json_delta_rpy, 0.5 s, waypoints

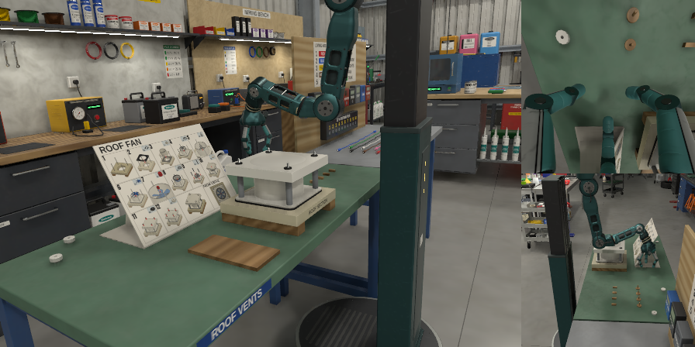R 444 -5 941, 0 1 -100, -84 54 1, 64, tips 0 -48 153, 34 19 153, -30 17 153. Base. Camera -348 1247 1233, 51 -82 -26, -86 -51 -6

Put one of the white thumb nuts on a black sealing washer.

{"arm": {"position": {"x": 71.0, "y": -74.2, "z": -54.2}, "rotation": {"roll": -0.3, "pitch": -0.5, "yaw": -0.2}, "grip": 0.26, "thumb": {"thumb_x": 0.0, "thumb_y": 15.4, "thumb_z": -2.0}, "index": {"index_x": -14.5, "index_y": -8.2, "index_z": -3.0}, "middle": {"middle_x": 11.1, "middle_y": -6.8, "middle_z": -3.0}}, "base": {"forward": 0.3, "left": 0.0, "turn_left": 0.0}}
